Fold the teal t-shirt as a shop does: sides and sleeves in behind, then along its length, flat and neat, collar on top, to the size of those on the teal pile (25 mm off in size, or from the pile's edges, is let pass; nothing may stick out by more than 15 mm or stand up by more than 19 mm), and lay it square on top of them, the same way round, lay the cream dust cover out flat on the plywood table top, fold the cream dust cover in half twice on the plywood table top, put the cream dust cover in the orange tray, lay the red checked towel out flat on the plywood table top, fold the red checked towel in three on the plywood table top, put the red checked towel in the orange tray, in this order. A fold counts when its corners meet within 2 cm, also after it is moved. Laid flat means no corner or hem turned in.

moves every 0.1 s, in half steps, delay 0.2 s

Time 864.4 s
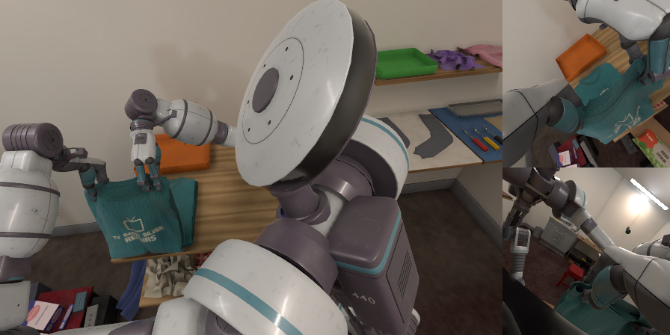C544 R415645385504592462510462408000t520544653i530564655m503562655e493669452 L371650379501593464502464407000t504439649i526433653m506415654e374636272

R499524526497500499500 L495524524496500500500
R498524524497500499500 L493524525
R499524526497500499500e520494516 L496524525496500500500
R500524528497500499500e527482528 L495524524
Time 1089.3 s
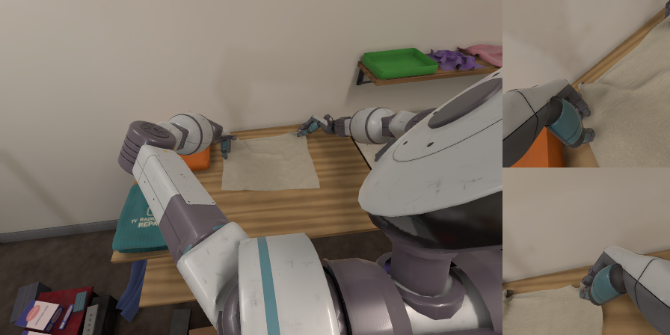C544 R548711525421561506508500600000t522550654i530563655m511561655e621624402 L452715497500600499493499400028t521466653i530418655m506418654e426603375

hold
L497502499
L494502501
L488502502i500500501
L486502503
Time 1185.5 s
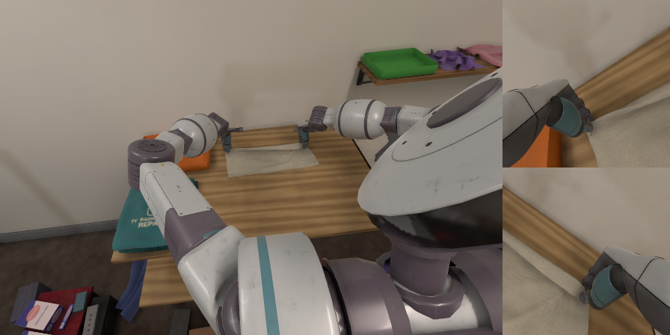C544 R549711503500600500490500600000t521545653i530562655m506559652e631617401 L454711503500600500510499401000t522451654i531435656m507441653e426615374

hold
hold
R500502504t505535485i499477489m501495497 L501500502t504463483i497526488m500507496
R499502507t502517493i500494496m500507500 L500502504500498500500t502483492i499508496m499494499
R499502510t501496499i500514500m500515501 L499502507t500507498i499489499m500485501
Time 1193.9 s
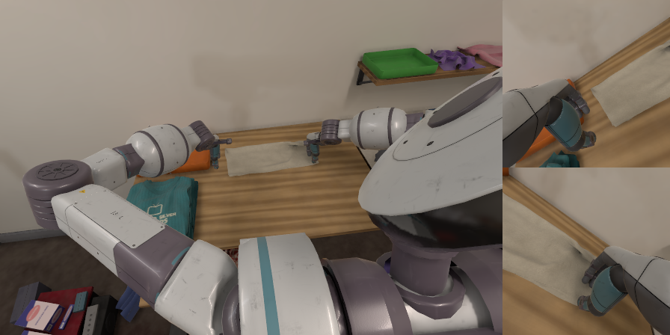C544 R557714481500600498490502599029t522533653i530583654m506583654e649615394 L447692459500600499510499401044t521474653i530410655m506410654e393599340

R500504500
R500504500
R500504500
R500504500
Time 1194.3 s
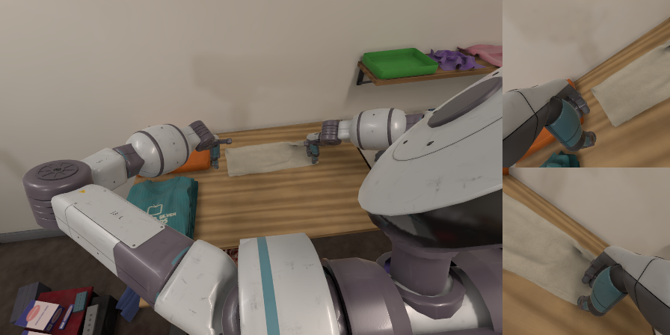C544 R557715481500600498490502599029t522533653i530583654m506583654e649616394 L447692459500600499510499401044t521474653i530410655m506410654e393599340

R500504500
hold
hold
Rm499500500
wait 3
Rt500503500i500498500m500497500
R501504497t500504500i500496500m501495500
R502504495
R501502493t500503500i500496500m500495500
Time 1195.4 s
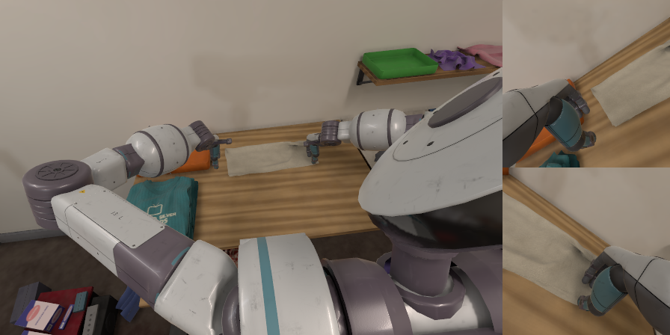C544 R557715481500600499490501600025t522535653i530581654m505580654e649616394 L446692459500600499510499401044t521474653i530410655m506410654e393599340

R501502493t499503500i500496500
R501504493i500496500
R501504493t500503500
Rt501506499i500496499m500498500
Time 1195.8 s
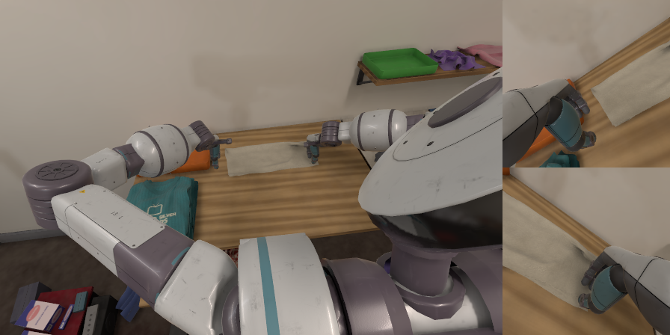C544 R557715480500600499490501600017t521539653i530577654m506575654e650616394 L446692459500600499510499401044t521474653i530410655m506410654e393599340

Rt502519494i500488496m501493498
Rt500500501i500499500m500500501
Rt500504499i500497499m500498499
Rt501509497i500494498m500497499
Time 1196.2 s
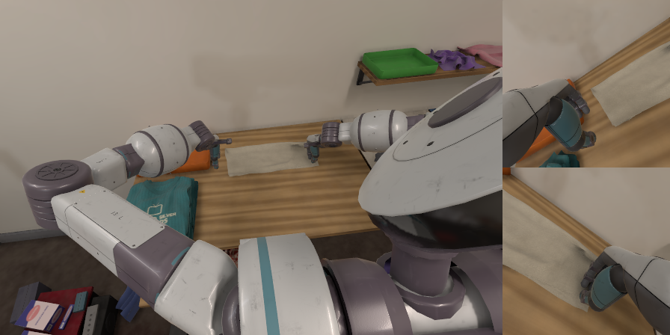C544 R557715480500600498490502599000t522550650i530568652m506571653e650616394 L446692459500600499510499401044t521474653i530410655m506410654e393599340

Rt499495501i500505502m500504501
Rm500506502
Rt499490503m500507502
Ri500505501
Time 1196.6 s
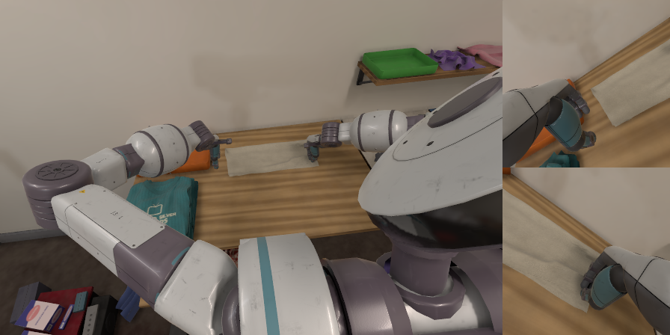C544 R557715480500600498490502599006t521545652i530571654m506573654e650616394 L447692459500600499510499401044t521474653i530410655m506410654e393599340

Ri500504501m500503501
L505502504500502500500t500497500i500503500m500503500
Ri501503501 L513500511500504500500t500494500i500507500m500506500
Ri501503501m500501501 L528500521500508500500i500510500m500509500
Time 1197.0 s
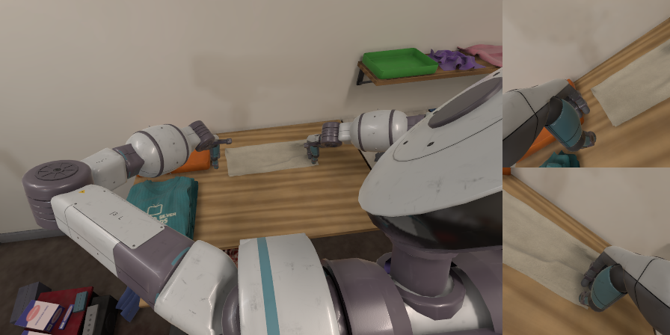C544 R557715479500600498490502599013t521541653i529574654m506576654e650616394 L447692460500600499510499400043t521474653i530410655m506410654e393599340

L544500533500514500500t500496500i500505500m500505500
R501504502i500503501m500500501 L558502543500520500500t500496500i500505500m500505500
L569502549502522499500m500503500e541496557
Rm499500500 L575502552502524499500t500496500i500502500
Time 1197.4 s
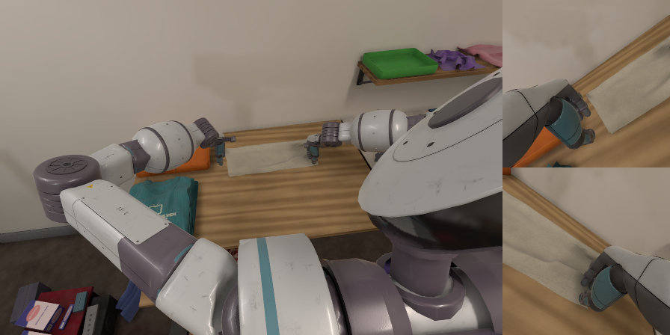C544 R557715479500600499490501599014t521541653i530575655m506576655e650616394 L455692465500600499501499400029t521468653i530419655m506418654e397600346

Rm499500500 L578502553502524499500t500498500i500502500
L578504553502524499500t501492498i500506498m500503499
Ri500502500m500499500 L578504553502524499500t500499500i500499500m500501500e553506557
Ri500501500 L579502552502526499500i500498500e555504556
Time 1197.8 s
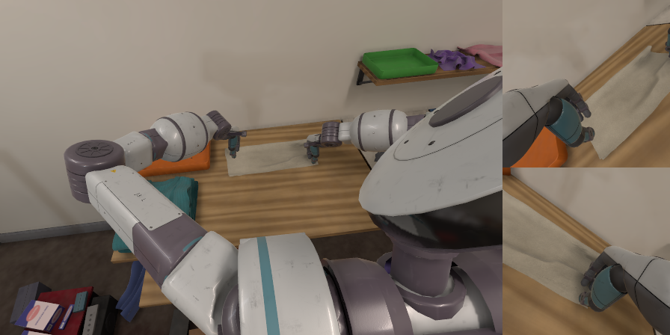C544 R557715480500600499490501599014t521541653i530576655m505576655e650616394 L470692476500600499484499401021t522463653i530423654m506421654e407600358

L581502551502526499500m500499501e558508555
L580502549503524501500m500499500e559514552
Rm501499500 L580500549503524501500e562516550
Ri500499500 L580508545500526500500e564526549
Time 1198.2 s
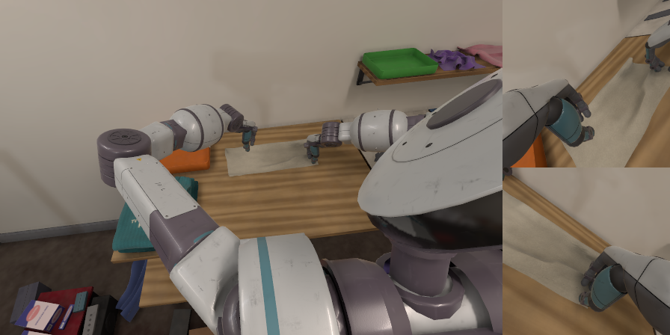C544 R557715480500600499490501599014t521541653i530576655m505575655e650616394 L487692486500600500466500406022t522463653i530421654m506421655e419602370

L581504546500526500500e567530545
L582508544500528500500e571536545
L582512544502530499500e577538544
L582514544500530500500
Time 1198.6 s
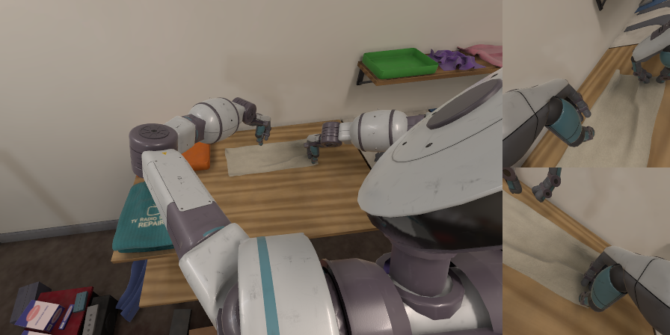C544 R557715480500600499490501600013t521541653i530575655m506574655e650616394 L503694495500600499449499414022t522463653i530421654m506421654e433608380

Rm500501500 L584516543501530502500
L585520542501530502500
Rm499501500 L583522541501528502500
L582522539501528502500
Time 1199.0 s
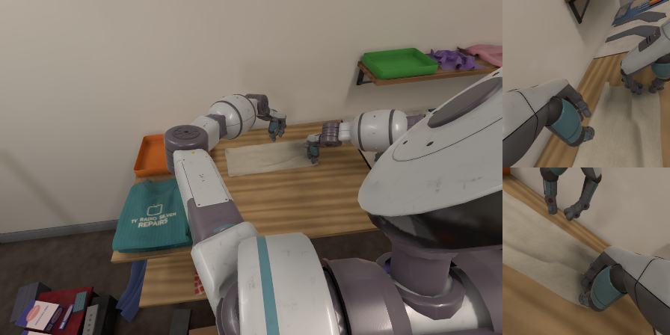C544 R557715480500600499490501600013t521541653i530575655m506575655e650616394 L520697504499600499432499427022t522463653i530421654m506421654e452617388

L574518534501526502500
L563518527500522500500
L545512523501516502500
L529510516501510502500
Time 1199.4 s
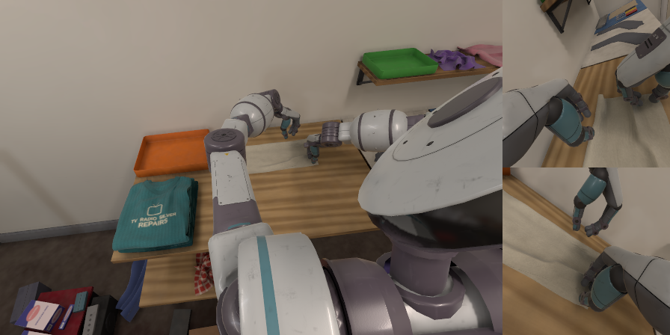C544 R557715480500600499490501600013t521541653i530575655m505575655e650616394 L535701510499600498420498441022t522463653i530421654m506421654e478625394

L514502508
Rm501500500
hold
hold
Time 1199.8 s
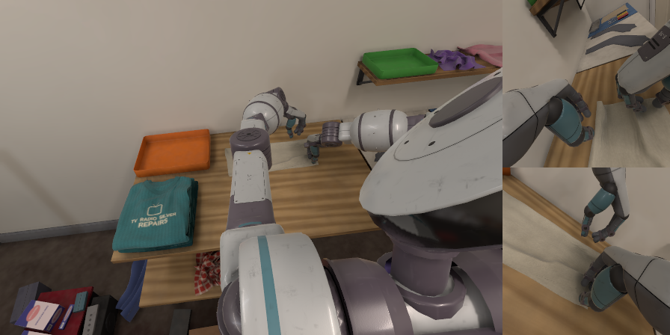C544 R557715480500600499490501599013t521541653i530575655m505575655e650616394 L540702512499600498417498444022t522463653i530421654m506421654e489626395

hold
hold
L501502502
hold
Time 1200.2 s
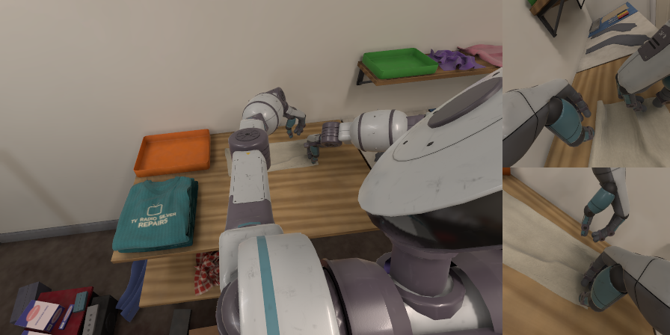C544 R557715480500600499490501600013t521541653i530575655m506575655e650616394 L539702512499600499417498444022t522463653i530421654m506421654e489626395

hold
Ri499500499m499500499
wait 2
Rm500500501 L506502499
Ri501500501 L512504498500498500500
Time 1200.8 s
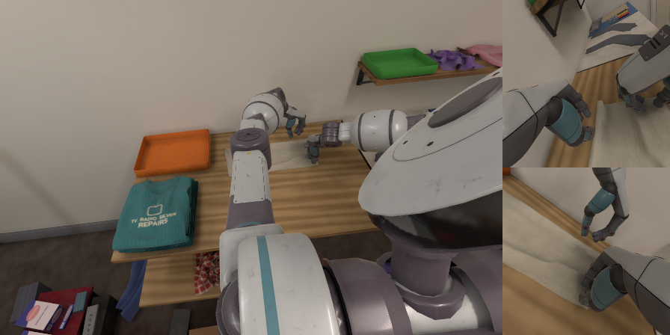C544 R557715480500600498490502599013t521541653i529574654m505575654e650616394 L539702512499600499417498444022t522463653i530421654m506421654e490626395

L522508494500496500500
L526512493502496499500
L527518492502494499500e486502503
L524522493500494500500
